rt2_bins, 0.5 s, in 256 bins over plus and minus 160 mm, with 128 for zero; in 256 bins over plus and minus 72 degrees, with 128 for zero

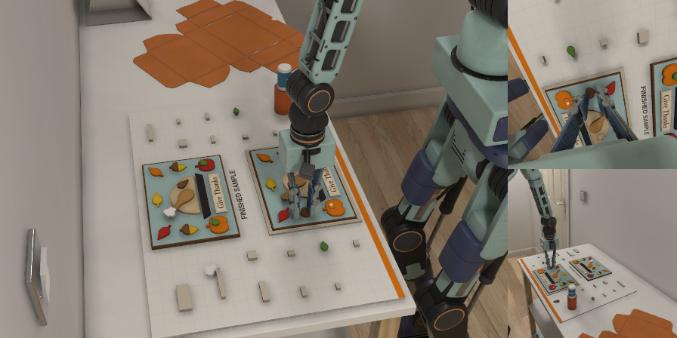R 424 101 39, 0 0 -100, 100 1 0, 18. Base. Camera 711 1060 1018, -14 -74 -66, -98 20 -1

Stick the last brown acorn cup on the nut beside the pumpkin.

0 128 128 128 128 128 128 194 128 128 128
